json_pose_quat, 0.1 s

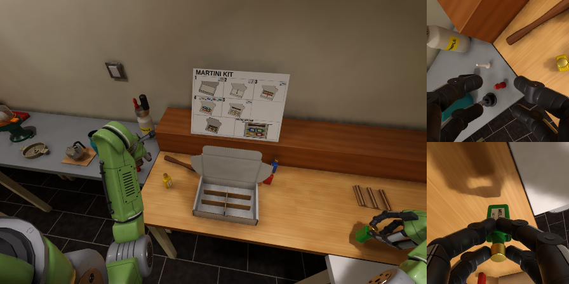R 399 -491 990, 14 31 -94, -91 41 -1, 0, tips 18 -8 146, 18 5 146, -18 15 146, -18 -15 146. L 534 364 1088, 54 20 -82, -57 -63 -53, 33, tips 18 25 147, 18 -25 147, -18 -25 147, -18 25 146. Base. Camera 113 11 1627, 69 11 -72, 15 -99 0
{"right": {"position": [0.399, -0.491, 0.990], "rotation": [0.145, -0.537, 0.826, 0.091], "gripper": 0.000, "thumb": [0.018, -0.008, 0.146], "index": [0.018, 0.005, 0.146], "middle": [-0.018, 0.015, 0.146], "ring": [-0.018, -0.015, 0.146]}, "left": {"position": [0.534, 0.364, 1.088], "rotation": [0.209, -0.876, 0.378, -0.217], "gripper": 0.033, "thumb": [0.018, 0.025, 0.147], "index": [0.018, -0.025, 0.147], "middle": [-0.018, -0.025, 0.147], "ring": [-0.018, 0.025, 0.146]}, "base": [0.000, 0.000, 0.000]}

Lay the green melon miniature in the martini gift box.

{"right": {"position": [0.401, -0.468, 1.012], "rotation": [0.154, -0.462, 0.869, 0.082], "thumb": [0.018, -0.005, 0.145], "index": [0.018, 0.000, 0.144], "middle": [-0.018, 0.011, 0.145], "ring": [-0.018, -0.011, 0.144]}, "left": {"gripper": 0.034, "ring": [-0.018, 0.025, 0.147]}}
